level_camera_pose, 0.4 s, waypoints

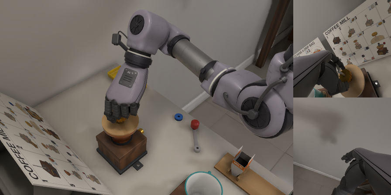R 562 285 1010, 0 100 0, -52 0 85, 96, tips 15 -12 123, 26 105 124, 5 106 125, -16 106 122, -40 102 103. L -56 520 464, 0 100 0, 48 0 88, 20, tips 14 -22 124, 23 -70 125, 5 -44 71, -11 -40 63, -27 -38 57. Base. Camera 1455, 1 70 71, 100 -2 0
R640571503500600500448500585096t500500500i500500500m500500500r500500500l500500500 L486630366500600500548500588020t500500500i500500500m500500500r500500500l500500500 B500500500

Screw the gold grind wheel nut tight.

L486630366500600500576500565004t504470490i497530488m500500495r500499495l500500497
